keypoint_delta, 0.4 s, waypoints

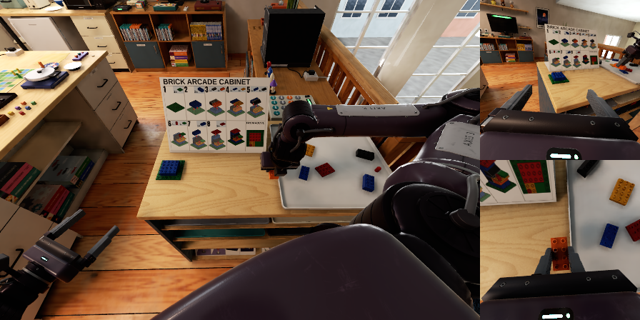R 120 528 385, -1 93 37, 100 -1 3, 30. L -379 482 174, 36 19 91, 93 0 -37, 110. Base. Head -31 51. Camera 612, 0 78 63, 100 0 0

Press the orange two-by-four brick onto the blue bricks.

R352498518529500502469501499 L500500499 B500500500 E500500
